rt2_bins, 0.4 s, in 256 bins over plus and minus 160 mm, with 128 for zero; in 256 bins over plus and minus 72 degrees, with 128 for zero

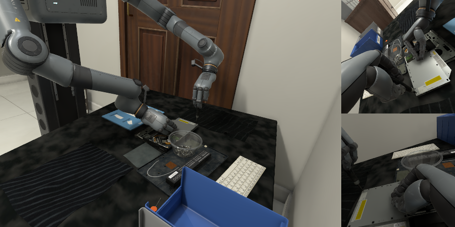R 473 162 533, 25 74 -63, 95 -32 1, 0, tips 17 38 122, 24 50 125, 6 44 71, -13 40 63. L 522 274 620, 6 -1 -100, -19 98 -3, 7, tips 16 -34 123, 24 -57 124, 6 -59 124, -14 -43 56. Base. Camera 882 -468 960, -50 74 -44, 81 59 7

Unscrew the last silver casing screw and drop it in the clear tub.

0 128 128 128 128 128 128 255 128 128 128 128 128 128 128 128 128 128 128 128 129 128 129 129 127 189 255 129 128 128 128 128 128 128 128 127 128 128 128 128 128 128
